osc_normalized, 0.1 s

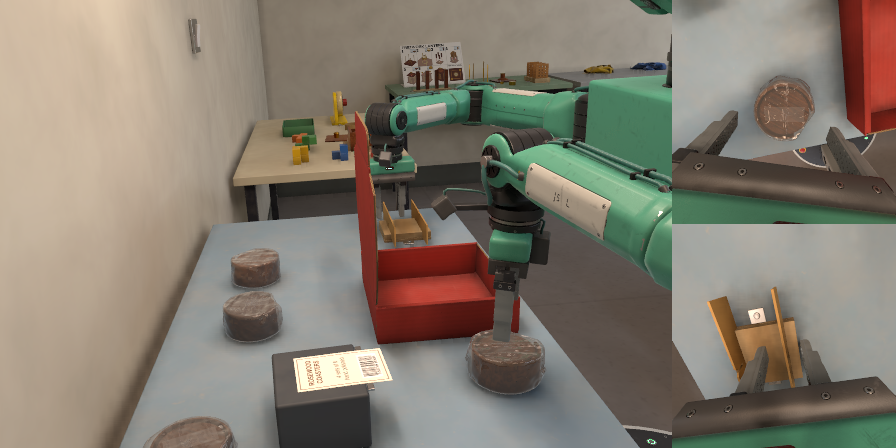R 499 -345 65, -1 0 -100, 100 2 -1, 40. L 411 232 104, 4 -2 -100, -39 -92 0, 110. Base. Camera 645 960 492, -2 -95 -32, -100 4 -6

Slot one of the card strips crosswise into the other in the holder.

[-0.001, -0.002, -0.029, 0.000, 0.000, 0.000, 0.27, 0.000, 0.000, 0.004, 0.000, 0.000, 0.000, -1.00, 0.000, 0.000, 0.000]
